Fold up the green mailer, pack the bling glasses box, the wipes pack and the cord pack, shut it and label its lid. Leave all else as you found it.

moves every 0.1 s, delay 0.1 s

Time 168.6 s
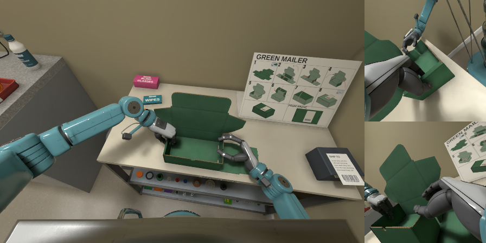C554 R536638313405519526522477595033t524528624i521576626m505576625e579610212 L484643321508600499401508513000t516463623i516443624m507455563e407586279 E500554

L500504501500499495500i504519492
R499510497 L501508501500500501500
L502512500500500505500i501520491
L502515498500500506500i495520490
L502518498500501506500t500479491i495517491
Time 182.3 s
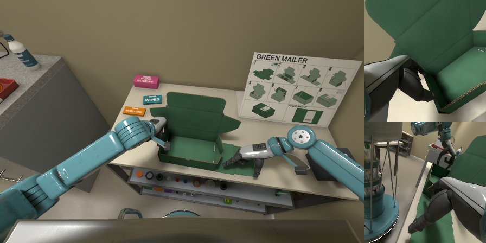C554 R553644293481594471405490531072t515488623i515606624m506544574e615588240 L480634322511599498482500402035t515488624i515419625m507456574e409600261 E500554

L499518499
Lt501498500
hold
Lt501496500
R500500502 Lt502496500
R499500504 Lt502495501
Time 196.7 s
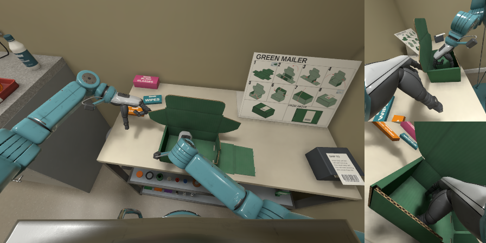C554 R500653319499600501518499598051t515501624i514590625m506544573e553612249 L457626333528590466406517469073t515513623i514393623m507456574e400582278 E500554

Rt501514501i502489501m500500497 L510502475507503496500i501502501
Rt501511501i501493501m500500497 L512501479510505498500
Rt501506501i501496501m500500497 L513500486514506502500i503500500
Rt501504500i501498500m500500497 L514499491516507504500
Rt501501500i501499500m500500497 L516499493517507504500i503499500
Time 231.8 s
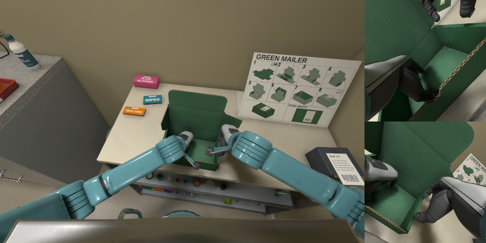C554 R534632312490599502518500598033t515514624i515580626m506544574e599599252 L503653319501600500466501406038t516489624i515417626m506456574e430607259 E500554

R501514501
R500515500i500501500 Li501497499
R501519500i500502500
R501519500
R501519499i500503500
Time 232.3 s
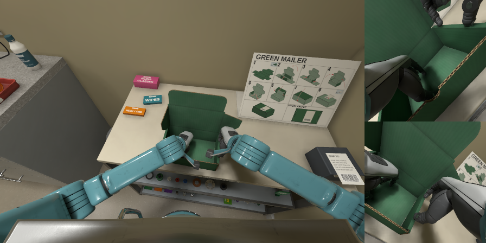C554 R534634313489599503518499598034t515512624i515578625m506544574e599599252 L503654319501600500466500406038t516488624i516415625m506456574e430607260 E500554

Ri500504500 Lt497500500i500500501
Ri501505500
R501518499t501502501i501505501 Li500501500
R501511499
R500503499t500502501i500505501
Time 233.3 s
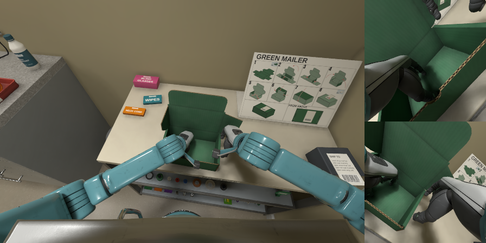C554 R539630310487599500507501600046t515507625i515591626m506544574e608593249 L503653319501600499466500406038t516490625i515417625m506456574e430607260 E500554

R529496490500482506500t500482499i500513499
R528496492500482506500t500487498i500510498
R527497492500481507500
R527497493500481507500
R527497494500481507500 Lt499499500
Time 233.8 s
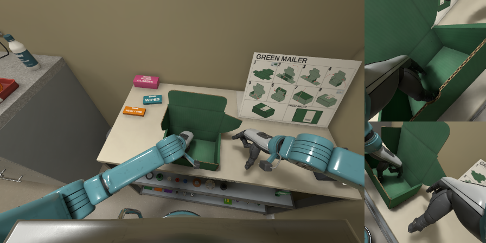C554 R553628304477597494473499596070t515488623i515603625m506544574e628567240 L503653319501600500466500406038t516489625i515417626m506456574e430607260 E500554

R525497497500483506500 Lt499499499
R524497501500485506500
R521498507500486505500 Li500500499
R517499515501486505500
R513500520500485505500 L497509499t499500500i500498499
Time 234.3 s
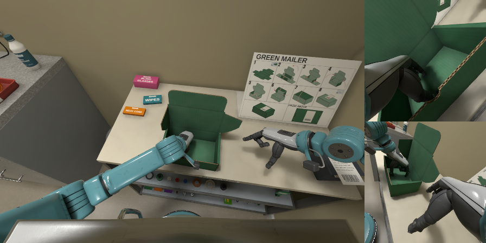C554 R565626306470595488448495585070t515488623i515603625m506544574e632553239 L503653319501600500466501406039t516490624i515417625m506456574e430607260 E500554

R510500524500483506500 L502497498500497501500
R508500527501481506500 L511485496500494501500t499501501
R506500528501481507500 L526482494501490500500i500499501
R503500527501482506500 L533489493501487500500i500500501
R494501521500489504500 L524497495500491500500
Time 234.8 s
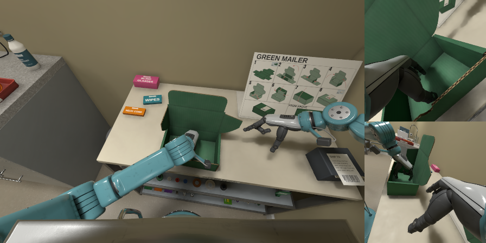C554 R569626319465591478425487564070t515488623i515603625m506544574e625568250 L511649316500600500479500402041t515491625i515415625m506456574e441608258 E500554

R486501514500496501500
R481500507
R481500504
R488501502
hold
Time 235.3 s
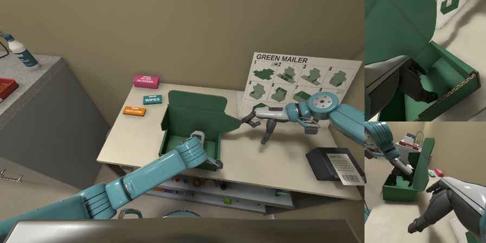C554 R562626323465591477422486562070t515488623i515603625m506544574e621572256 L514648315500600500482500402040t515491625i515415626m506456574e444608258 E500554

R499500500
hold
hold
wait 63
R499500498499500500500 L500504500t500506500i500495500
R499500496498499500500 L501508500i500494500
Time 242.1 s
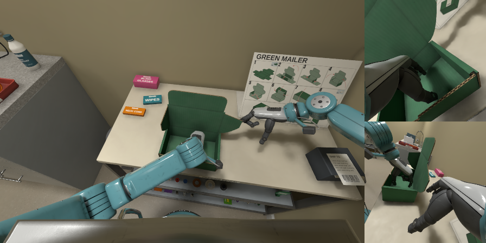C554 R561626323465591477423486562071t515488623i515604624m506544574e621572256 L514648316500600500481500402040t515491625i515415626m506456574e444608258 E500554

R499500496498499500500 L501510499
R500500499 L500510499500499500500
L500514500
R500500499e502496500 L500517500
R499501492501500501500 L500513499
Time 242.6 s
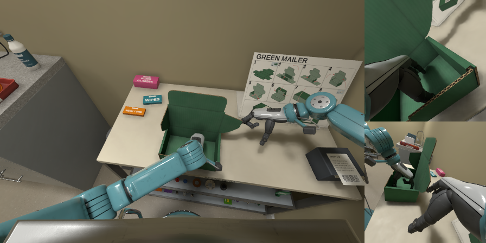C554 R561626322465590474422487561071t515488623i515604624m506544574e621572256 L514654316501600500482500402050t514498624i515410626m506456574e445608257 E500554

R499501486503500502500 L498513498t502495500i501504500
R497502483503501502500 Lt502488500i501510500m500500497
R493502483504500502500 Lt502483500i501515500
R486502481506498502500 Lt502486501i501510501m500500497
R480502481509496500500i501502499 Lt502490501i501506501m500500497
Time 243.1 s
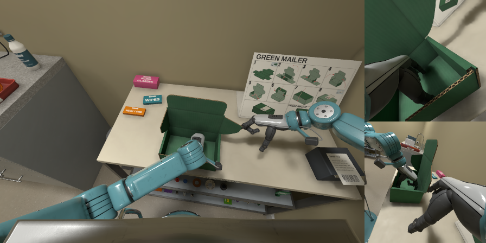C554 R559627315463591480423481561071t515488623i514604624m506544574e625569249 L515654316501600500482501402048t513497624i514413625m506456572e445609257 E500554

R479501486512494496500 Lt502494501i501502501m500500497
R480499493514493492500i502504499 Lt502497500i501500500m500500497
R481499498515493490500i503506498 Lt502499500i501499500m500500497
R482499501515493490500 Lt501500500i501498500m500500499
R482498504516494490500i503506498 Lm500500501
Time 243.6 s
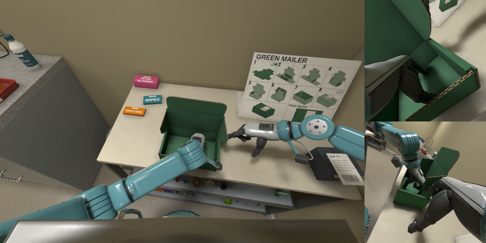C554 R549627310475597499415478547070t515488623i515603624m506544574e626568248 L515653316501600501482501402045t514494624i514414626m506456567e445609257 E500554

R482499507516494491500 Lt502501501i501497500m500500503
R483500509517493492500i501507497
R484500513517493492500 Lm500500503
R484500517516495493500i500507497 Lt501502500
R485500522513496494500
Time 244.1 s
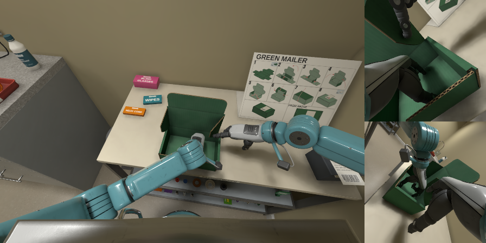C554 R540627315489596526407480531071t515488623i517604624m506544574e622574252 L515653316501600500482500402044t514494625i515414626m506456571e445608258 E500554

R490500525505498496500 Lm500500501
R494499526498500498500i499506497
R498499525 Li500497500
R501500519 Lm500500501
R503500498499500501500i498505497
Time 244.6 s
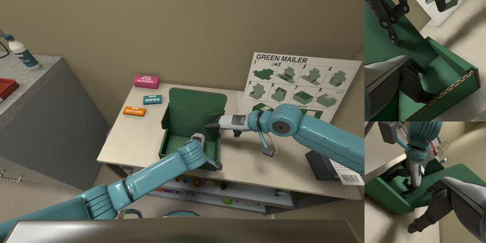C554 R537626327493595531405484527072t515488623i517606624m506544574e616578260 L515653316501600500482501402044t514494624i515414626m506456572e445608257 E500554

R503500477498500502500
R507501469498501502500
R511503473498502503500i498504498
R513503481493503504500i499503498
R514502486488505506500
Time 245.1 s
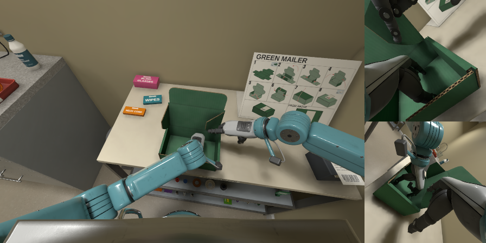C554 R540627316489595528406481529072t515488623i515607623m506544574e623573251 L515653316501600500482501402044t514494624i514414626m506456573e445608257 E500554

R514501490485506507500
R515501492484506508500i500503498
R516501495484506508500i500501499
R517502497485506508500i501500500
R517502500485505509500
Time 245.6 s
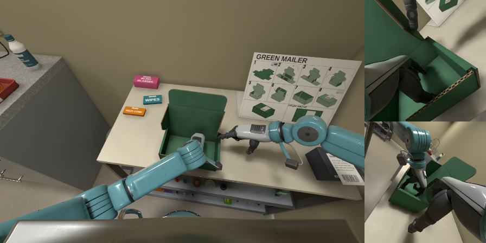C554 R547627310478597504413479544071t515488623i515604624m506544574e626568248 L515653316502600500482501402044t514494624i514414626m506456573e445608257 E500554

R516501502487505509500
R510501502492503506500
hold
hold
hold
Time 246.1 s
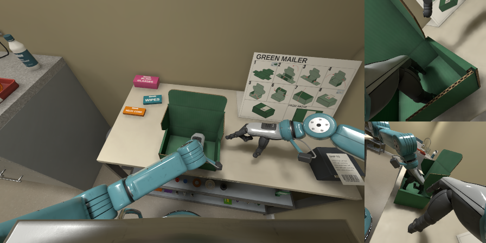C554 R552627310468594491418477552070t515488623i516603625m506544574e626568247 L515653316502600500482501402044t514494624i514414626m506456573e445608257 E500554

R500500501
hold
hold
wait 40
R503502494500504495500 L497498498e497499502
R506503487501508490500 L497484498m500500501e497498505
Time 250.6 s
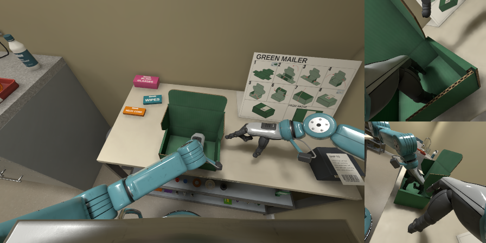C554 R552627310469595491418478553071t515488623i516604624m506544574e627566247 L515653316501600500482500402045t514494624i515413626m506456573e444608258 E500554

R507502483502509488500 L499469500t501500500i501500500
R506501482502508488500 L500464499t500499500i500501500m500500501
R506502483502508488500 L500463500
R506503484502509488500 L498465499
R506503485502509489500 L488469488
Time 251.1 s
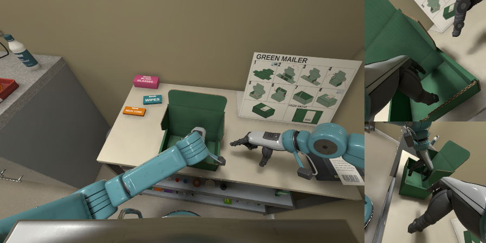C554 R556629301489599497424493565071t515488623i516604624m506544574e631558241 L514637315501600500482500402046t515495624i515412626m506456574e445607260 E500554

R506502488502507490500 L477475476
R503501493501504494500 L466486472500502501500e469506488
L461495475500504501500e460504486
L463500483499509500500e455500489
L468500491499514500500
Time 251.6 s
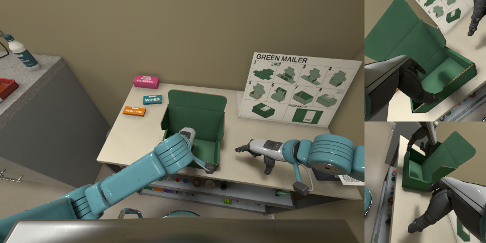C554 R559629297500600500429500571071t515488623i516604624m506544574e631558239 L499628304500600501478501402046t515495624i515412626m506456574e428609255 E500554

L470501498500518501500
L470501504500518500500
L470501508500518500500
L470501508500518500500
L470501508500518500500
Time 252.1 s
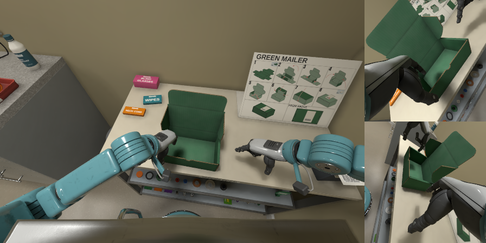C554 R559629297500600500429500571071t515488623i516604624m506544574e631558239 L483629305500600500448500414046t515495624i515412626m506456574e405601254 E500554

L471501508499518500500
L471501509499518500500
L470501509500518500500
L470500508500518500500
L470500508500518500500
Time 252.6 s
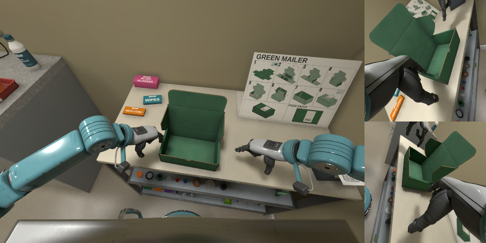C554 R559629297500600500429500571071t515488623i516604624m506544574e631558239 L467629309500600500423500436046t515495624i515412626m506456574e387587255 E500554

L471501508500518500500
L473501508500517500500
L483501505499511500500
L493500502
hold
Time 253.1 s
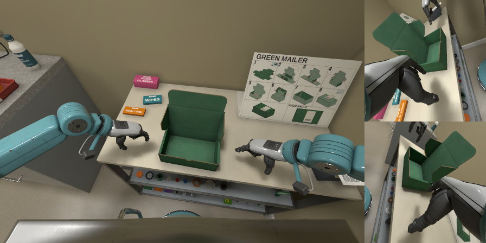C554 R559629297500600500429500571071t515488623i516604624m506544574e631558239 L455629313500600500409500458046t515495624i515412626m506456574e381579256 E500554

hold
hold
hold
R500500499
hold
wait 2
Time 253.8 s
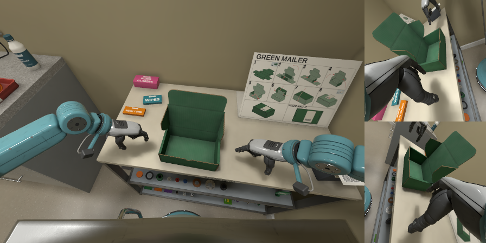C554 R559629296500600500429500571071t515488623i516604624m506544574e631558239 L455629313500600499409500458046t515495624i515412626m506456574e380579256 E500554

hold
Li500499500m500500501
Lt500503500i502495500m499500510
Lt500510500i504489500m498488533
Lt500515499i505489500m498467546
Lt500514498i505488498m499446537
Lm500451518
Lm500469504
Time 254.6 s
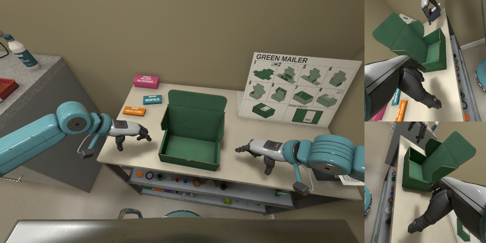C554 R559629296500600500429500571071t515488623i516604624m506544574e631558239 L455629313500600499409500458089t515510623i521397625m504415624e381579256 E500554

Lm500486500
hold
hold
hold
Ri501502500m499500507
Ri503502500m498506526
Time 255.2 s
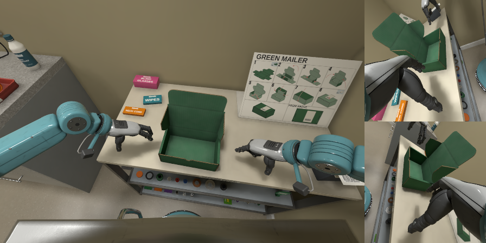C554 R559629296500600500429500571071t515488623i516605624m506544576e631558239 L455629313500600499409500458096t515512623i522394624m504394625e380579256 E500554

Ri505501500m498531545
Rm497555541
Rm499549523
Rm502530505
Rm501515499
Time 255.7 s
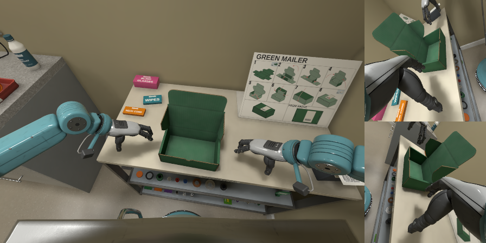C554 R559629296500600500429500571096t515488623i521604625m503598626e631558239 L455629313500600499409500458096t515512623i522394624m504394625e380579256 E500554

Rm501509499
Rm500505500
hold
B499504495
B497511485
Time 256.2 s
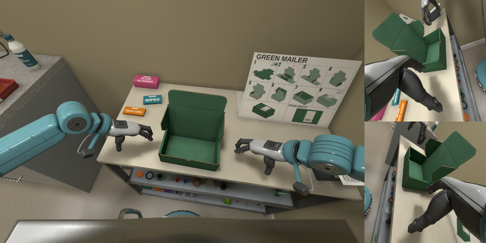C554 R558629296500600500429500571096t515488623i521604625m504606625e631558239 L455629313500600499409500458096t515512623i522394624m504394625e380579255 E500554

B494520474
R499499499 L499500499 B492528464
B491535455
B490542446
B489547439
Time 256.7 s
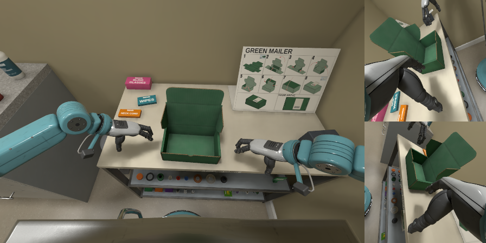C554 R559629296500600500429500571096t515488623i521604625m504606625e631557239 L455629313500600499409500458096t515512623i522394624m504394625e380579256 E500554

B488552433
B487556428
B487559424
B487560422
B487560422
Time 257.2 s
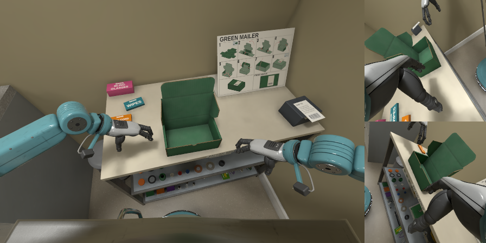C554 R559629296500600500429500571096t515488623i521604625m504606625e631557239 L455629313500600499409500458096t515512623i522394624m504394625e381579256 E500554

B487560423
B487558425
B488555429
R500500501 B489551434
B489546440
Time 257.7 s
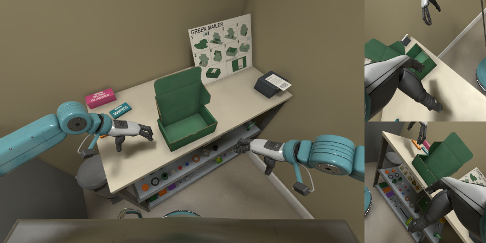C554 R559629296500600500429500571096t515488623i521604625m504606625e632557240 L455629313500600499409500458096t515512623i522394624m504394625e381579256 E500554

B490540447
B492533456
B493526466
B495518476
B497510486
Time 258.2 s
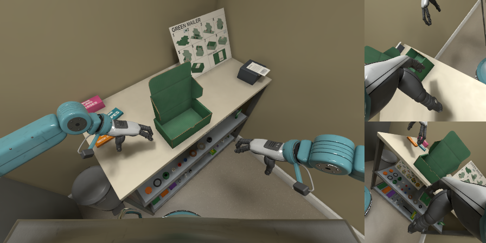C554 R559629296500600500429500571096t515488623i521604625m504606625e632557239 L455629313500600499409500458096t515512623i522394624m504394625e381579256 E500554

hold
hold
hold
hold
hold
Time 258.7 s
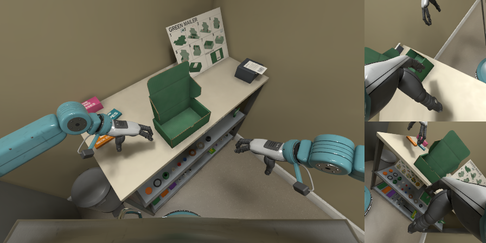C554 R559629296500600500429500571096t515488623i521604625m504606625e631557239 L455629313500600499409500458096t515512623i522394624m504394625e381579256 E500554

hold
hold
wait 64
L489500508501492500500t500492502i500506502m500502500
L478500517502484500500t500491502i500509502m500505500
L473500520503481499500t500492501
